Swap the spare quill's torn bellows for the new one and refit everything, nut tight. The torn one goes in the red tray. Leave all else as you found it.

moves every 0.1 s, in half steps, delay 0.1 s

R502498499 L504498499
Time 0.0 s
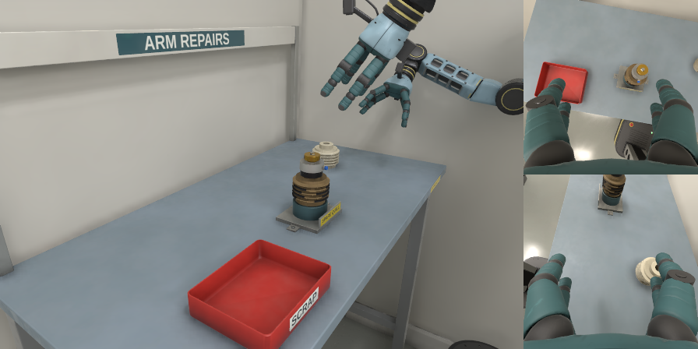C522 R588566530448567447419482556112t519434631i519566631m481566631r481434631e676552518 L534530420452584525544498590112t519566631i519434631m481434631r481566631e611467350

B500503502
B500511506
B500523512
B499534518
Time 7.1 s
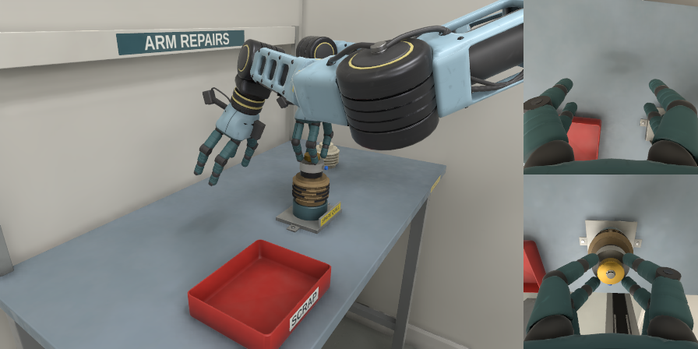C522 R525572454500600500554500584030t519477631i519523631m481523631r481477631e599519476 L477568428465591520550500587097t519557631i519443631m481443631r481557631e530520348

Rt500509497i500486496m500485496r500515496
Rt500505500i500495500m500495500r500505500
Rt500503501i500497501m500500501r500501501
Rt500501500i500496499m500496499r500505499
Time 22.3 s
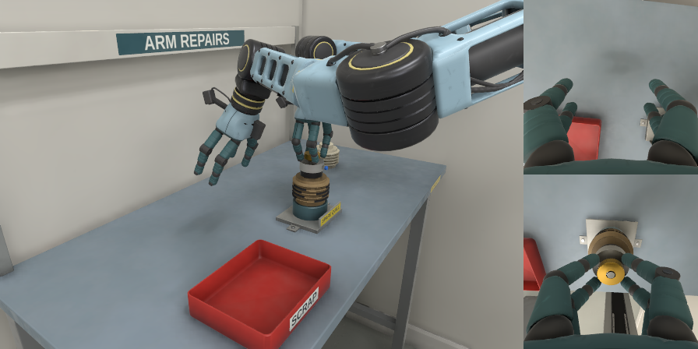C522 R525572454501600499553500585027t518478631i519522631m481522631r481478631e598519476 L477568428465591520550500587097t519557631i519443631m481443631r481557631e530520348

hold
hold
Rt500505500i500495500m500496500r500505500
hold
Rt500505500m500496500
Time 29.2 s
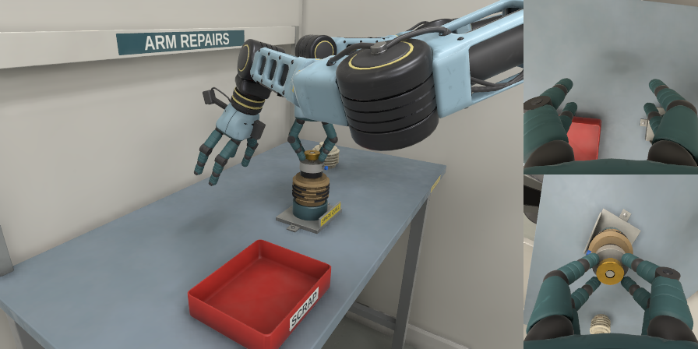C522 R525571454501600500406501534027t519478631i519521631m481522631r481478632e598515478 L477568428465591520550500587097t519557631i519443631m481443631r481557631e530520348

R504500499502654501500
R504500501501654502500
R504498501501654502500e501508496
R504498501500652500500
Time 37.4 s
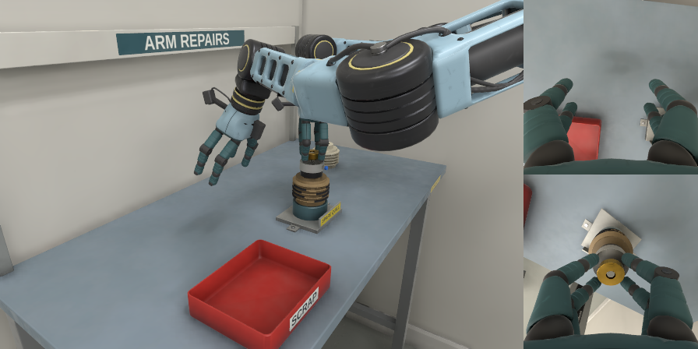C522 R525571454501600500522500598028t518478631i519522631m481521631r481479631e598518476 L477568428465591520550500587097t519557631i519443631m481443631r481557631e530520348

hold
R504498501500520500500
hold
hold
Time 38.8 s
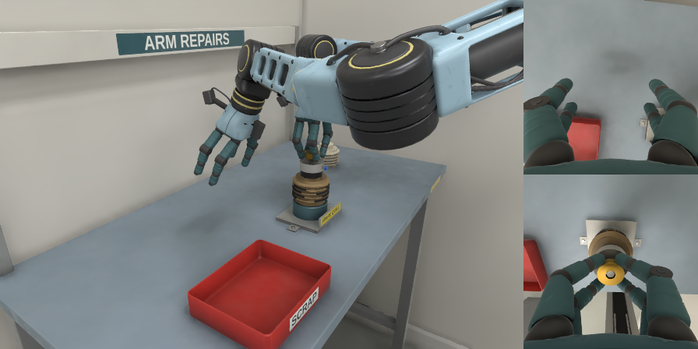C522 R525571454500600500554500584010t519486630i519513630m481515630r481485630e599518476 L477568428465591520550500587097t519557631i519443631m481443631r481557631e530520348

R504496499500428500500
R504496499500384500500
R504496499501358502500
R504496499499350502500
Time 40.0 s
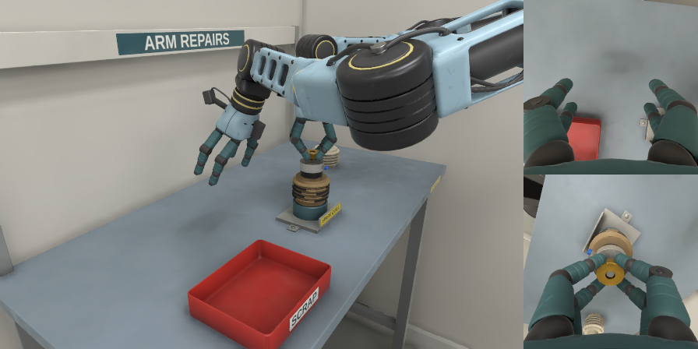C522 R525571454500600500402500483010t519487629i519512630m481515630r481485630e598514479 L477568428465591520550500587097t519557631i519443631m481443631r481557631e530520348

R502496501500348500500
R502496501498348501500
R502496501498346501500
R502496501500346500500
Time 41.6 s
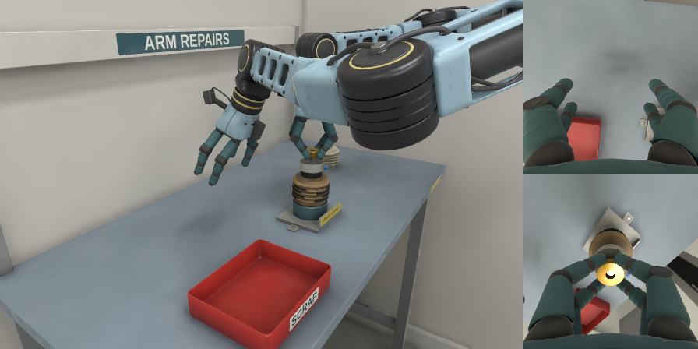C522 R525570454500600500600500504010t519487629i519512630m481515630r481486630e597509480 L477568428465591520550500587097t519557631i519443631m481443631r481557631e530520348

hold
hold
hold
R504484499
R504472501
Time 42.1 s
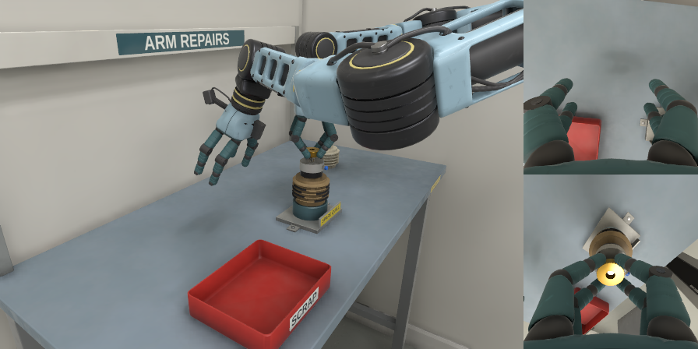C522 R525570454501600500600499505010t519487629i519512630m481515630r481486630e597508480 L477568428465591520550500587097t519557631i519443631m481443631r481557631e530520348

R505458503500506500500
R508454506500514500500 L504496501
R518464518500534500500 L513486503500502500500
R530480531500558500500 L526474505500504500500
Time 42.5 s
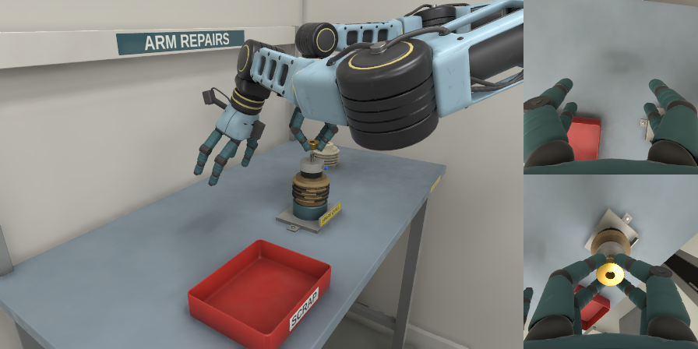C522 R525563455500600500600500501010t519487629i519512630m481514630r481485630e597506483 L477568428465591520550500587097t519557631i519443631m481443631r481557631e530519348

R541504549500584500500e531510558 L560466514500512500500
R550524559500602500500e536520562 L596466523500520500500
R555540563500614500500e545528564 L627474531500526500500
R556548565500620500500e548534559 L647482533502530499500
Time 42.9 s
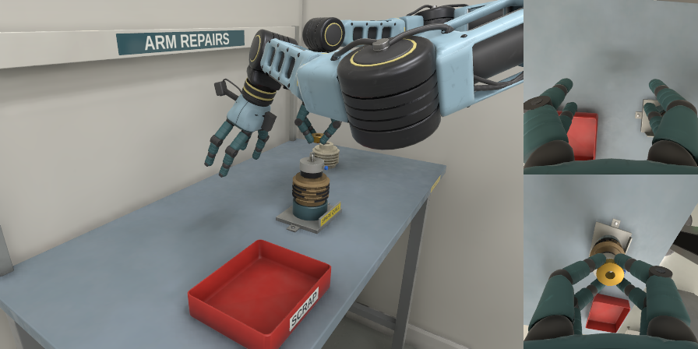C522 R530564461500600500592500462010t519487629i519512630m481514630r481485630e601507491 L485564430466591522554500584097t519557631i519443631m481443631r481557631e530519346

R556556565500622500500e551538554 L653492536502532499500
R556562565500624500500e553540547 L653500536502532501500e502512506
R554568566500622500500e556542542 L646512540502532501500
R554574566499622498500e555544534 L637524542502530501500
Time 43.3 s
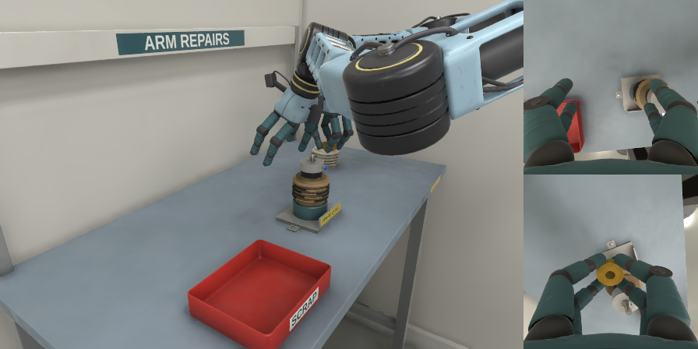C522 R540574474500600500538500407010t519487629i519512630m481514630r481485630e612515503 L512562437469591530570500572097t519557631i519443631m481443631r481557631e531521345

R553584564499618498500e553546527 L611546548502526501500
R550594561500612500500e549546519 L578566549502520501500
R543602548500592500500 L536584548502514499500
R533604536500570500500 L504592543
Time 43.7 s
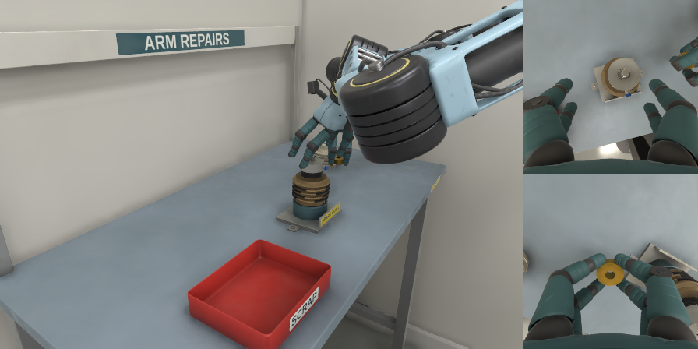C522 R547587483500600500479500402010t519487629i519512630m481514630r481485630e619521507 L528569445473590534578500562097t519557631i519443631m481443631r481557631e532525350

R521596521500542500500 L485590535
R511582509 L481580528
R507560502500508500500 L483562521
R504540499 L488546516
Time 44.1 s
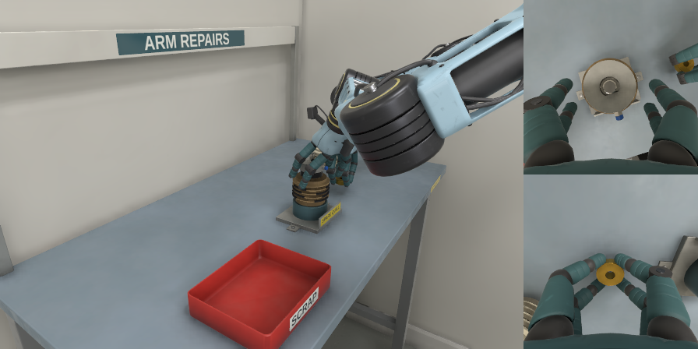C522 R551603488500600499449500414010t519487629i519512630m481514630r481485630e623528505 L527584452474590535580500559097t519557631i519443631m481443631r481557631e535531356

R504520499 L492528508
hold
hold
L500500500
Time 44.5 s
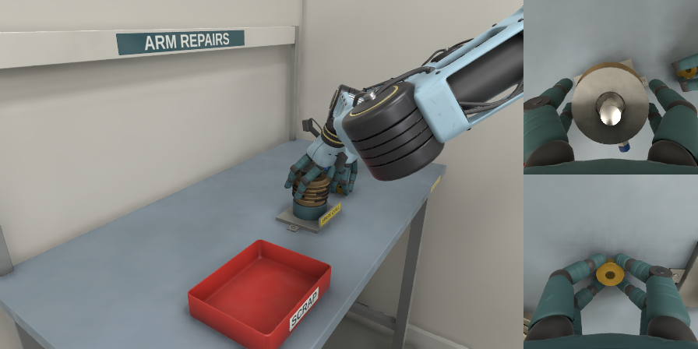C522 R551608488500600500448500415010t519487629i519512630m481514630r481486630e622530504 L525590454474590536581500559097t519557631i519443631m481443631r481557631e536533358

hold
R502502499500500500500
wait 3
L500500500
hold
hold
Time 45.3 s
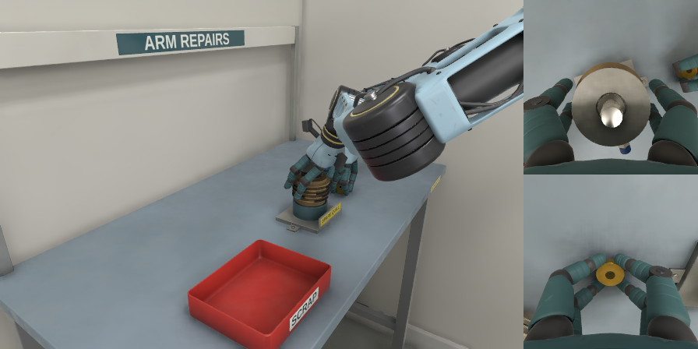C522 R551608488500600500448500415010t519487629i519512630m481514630r481486630e623530504 L525590454474590536580500559097t519557631i519443631m481443631r481557631e536533358

hold
Rt499502500i500493498m500493498r500507498 Lt500488500i500512500m500512500r500489500
Rt499484504i500513503m500512503r500488503 Lr500488500
Rt499464503i500536503m500535503r500466503 Lt500489500i500511500m500511500r500489500
Rt500463502i500544501m500542501r500459501 Lt500499500i500502500m500502500r500498500
Rt500460497i500543497m500541497r500459497 Lt500493500i500511500m500511500r500489500
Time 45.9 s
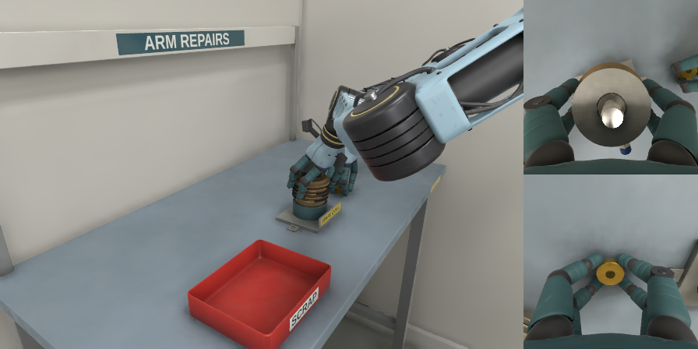C522 R551608488500600500448500415028t518477632i519521632m481523632r481478632e622530504 L525590454474590536580500559077t519547631i519453631m481453631r481547631e536533358

Rt500476495i500534493m500532493r500467493 Lt500485500i500523499m500524499r500477499
Rt500492498i500524492m500514496r500476493 Lt500479499i500531497m500532497r500469497
Rt500501501m500505499r500485495
Rt500504502i500497501m500495502r500502501
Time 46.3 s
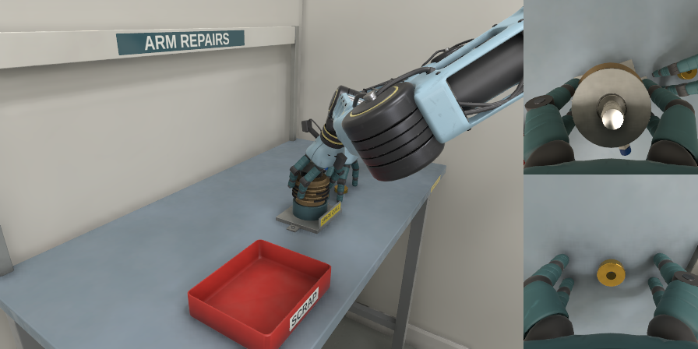C522 R551609488500600500448500415112t519439630i519568627m481564629r481433628e622530503 L525590454474590535580500559072t519544631i519456632m481455631r481545631e536533358

Rt500504501i500489504m500494502r500510504
R501496498t500504501i500488505m500494502r500512504 Li500529496
R501494498t500508502i500483505m500487503r500516505
R502490499t500515502i500473504m500475503r500526504
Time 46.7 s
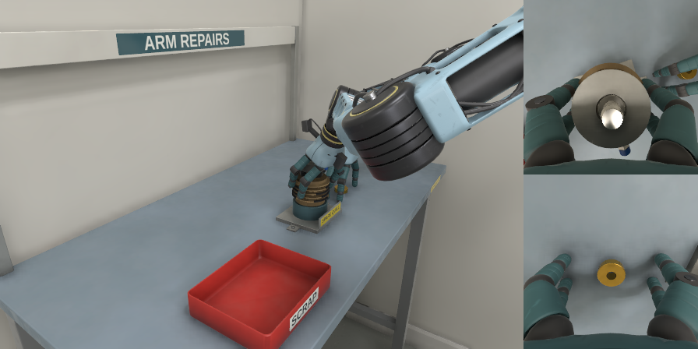C522 R551609488500600500448500415101t519443631i519560630m481559631r481439630e622530504 L525590454474590535580500559072t519544631i519456632m481455631r481544632e536533358

R502482499t500517502i500471502m500472502r500528503
R504472499t500510501i500483501m500484501r500517501 L501496498
R502462499t500488498i500516497m500516497r500486497 L501488498
R502458499i500522498 L502476499
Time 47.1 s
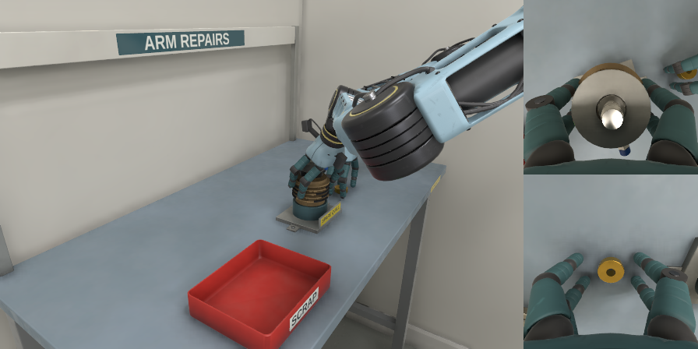C522 R551606488500600500448500415060t519458633i519535633m481535634r481464634e623529505 L525590454474590535580500559072t519544631i519456632m481455632r481544632e536533358

R502458499t500487498 L502462499
R504462499500502500500 L502442499
R505462503501508502500 L502418499
R504462513503526503500r500498500 L504400499
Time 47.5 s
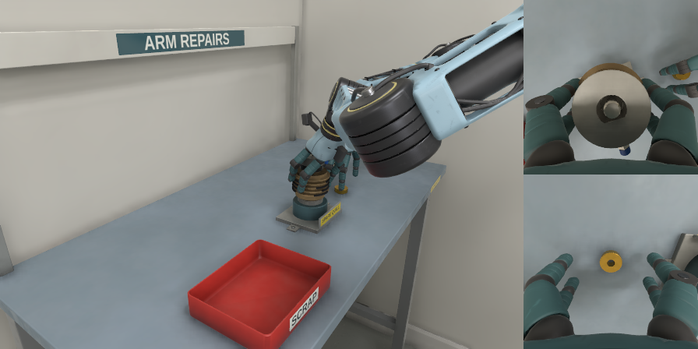C522 R551599488500600500448500415097t519443631i519556632m481556631r481444631e624527507 L525583454474590536580500559072t519544631i519456632m481455632r481544632e534530358

R505458526504552507500m500501500e516484520 L504386499
R509458539505578511500 L504384499
R510462551504600515500 L502384499
R512468559503616518500 L500398492498496501500
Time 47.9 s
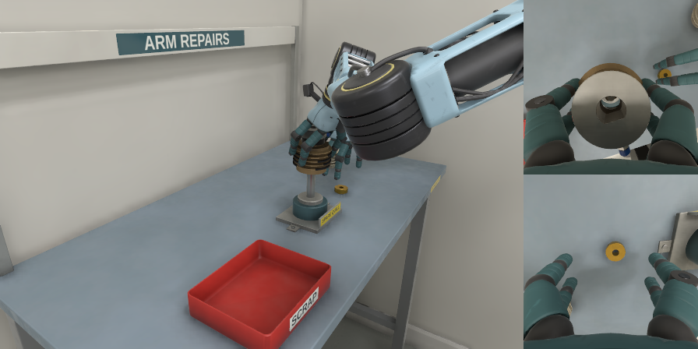C522 R551592493496600503424498435097t519443631i519557631m481557631r481443631e628525511 L525565454474590536580499559072t519544631i519456632m481455632r481544632e531524359

R514476563502622520500 L493418477498492501500
R514480563499626525500 L483452447498484499500
R514484563497624528500 L469486413497476497500
R511484561494624529500e543508513 L457514383497466497500
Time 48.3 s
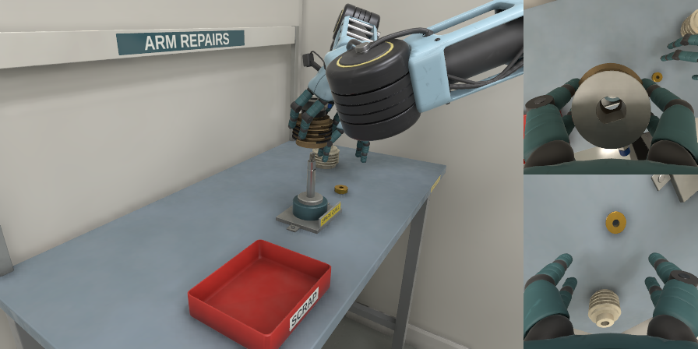C522 R553588504487599509401487500097t519443631i519557631m481557631r481443631e636526514 L523553449472590534577500564072t519544631i519456632m481455632r481544632e529519354

R511486561490624532500e541508511 L450536367497462497500
R511488561486624533500 L448548361498458499500
R514490563485622535500 L448556361496458499500
R514490565484620538500 L449558363496458499500
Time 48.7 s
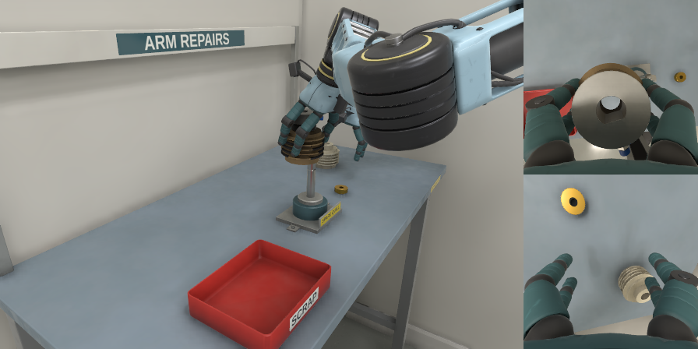C522 R554586514478596515429474566097t519443631i519557631m481557631r481443631e643528516 L515559427467591526561499579072t519544631i519456632m481455632r481544632e534516334

R514490565480620539500 L449560363498460501500
R514490565478618541500 L451560362499460502500i501529496m501531496r501471496
R514490563475616543500e534516497 L451562362499460502500
R513490561475610543500e532514495 L452558366499460504500
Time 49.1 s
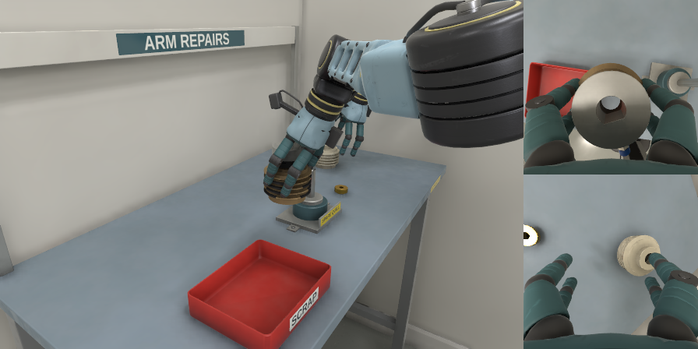C522 R556584526470593522494476597097t519443631i519557631m481557631r481443631e650531516 L506570404462591517541500591071t519544631i519456632m481455632r481544632e542508318

R511492555474600541500e527514494 L454556374499462504500
R511494545479582535500 L462546394499470504500
R507496533485558527500 L473534420501478504500
R505496519490536517500 L484518451501486502500i501529496m501531496r501471496
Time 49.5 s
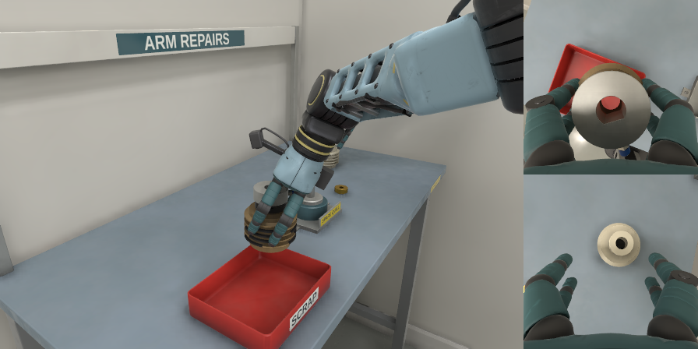C522 R557583535463589527550495586097t519443631i519557631m481557631r481443631e654534515 L498579383458590509522500598071t519544631i519456632m481455632r481544632e547501311

R505498509 Li501529496m501531496r501471496
Li501529496m501531496r501471496
Li501529496m501531496r501471496
Li501529496m501531496r501471496
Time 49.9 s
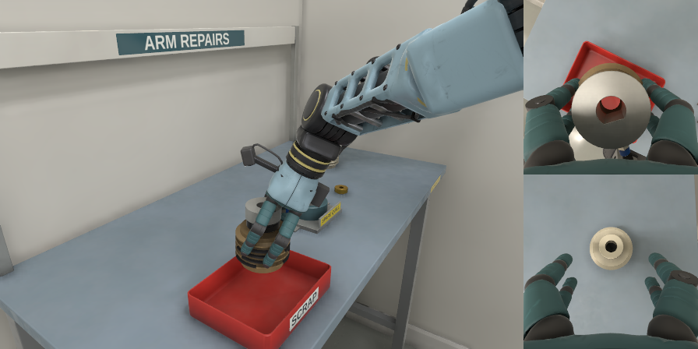C522 R557583536462588528560500580097t519443631i519557631m481557631r481443631e655534515 L497581379457590507517500599071t519544631i519456632m481455632r481544632e548500310

Li501529496m501531496r501471496
Li502529496m502531496r502471496
Li502529496m502531496r502471496
Li502529496m502531496r502471496
R500500500 L504498501i502529496m502531496r502471496
Li502529496m502531496r502471496
Li502529496m502531496r502471496
R504498499 Li502529496m502531496r502471496
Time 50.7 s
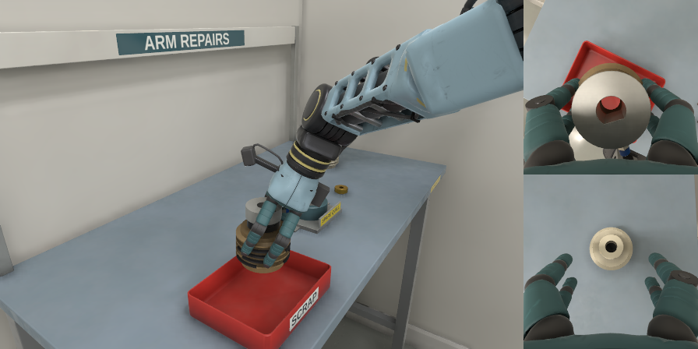C522 R557583536462588528560500580097t519443631i519557631m481557631r481443631e654534514 L497581379457590507517500599071t519544631i519456632m481455632r481544632e548500310

R504498499 Li502529496m502530496r502471496
Li502529496m502530496r502471496
R502500499 L504500499i502529496m502531496r502471496
R497510505500502500500 L503510497499500498500i502529496m502531496r502471496
R491522511 L503528497498500494500i502529496m502531496r502471496
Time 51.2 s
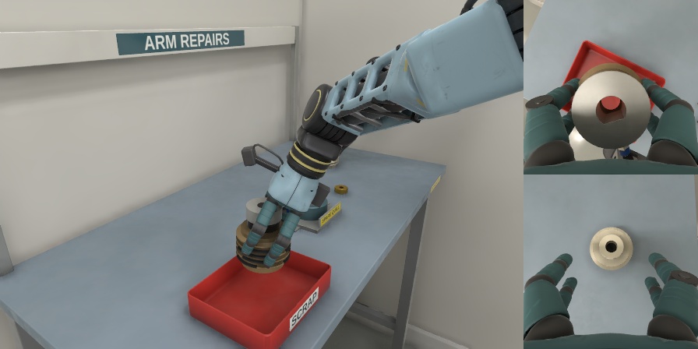C522 R557583536462588528560500580097t519443631i519557631m481557631r481443631e654534514 L497581379457590507517500599071t519544631i519456632m481455632r481544632e548500310

R482546518 L501554498i502529496m502530496r502471496
R474564524 L501576498500500494500t499482498i502529496m502530496r502471496
R472572525 L502578499i502529496m502530496r502471496
R471568523 L504568499i502529496m502531496r502471496
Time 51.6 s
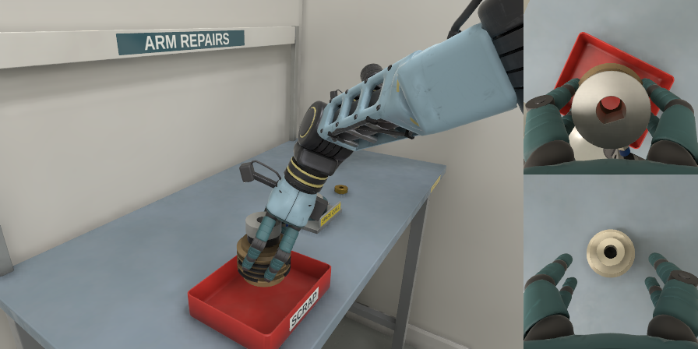C522 R553591539462588528560500580097t519443631i519557631m481557631r481443631e649537512 L497591379460592507517500599071t519544631i519456632m481455632r481544631e546506313

R478554519 L504550499i502529496m502531496r502471496
R487540512 L506534498i502529496m502531496r502471496
R494524508 L504518501i502529496m502531496r502471496
Li502529496m502531496r502471496
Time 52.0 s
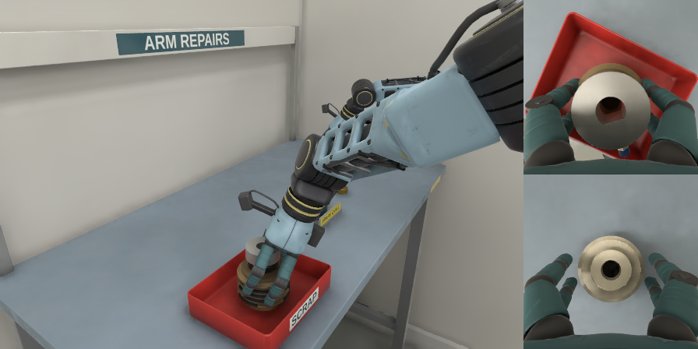C522 R549600542462588528560500580097t519443631i519557631m481557631r481443631e643538509 L497600378461592507517500599071t519544631i519456632m481455632r481544631e546510314

Li502529496m502531496r502471496
R502500499 Li502529496m502531496r502471496
Li502529496m502531496r502471496
Li502529496m502531496r502471496
Li503529496m503531496r503471496
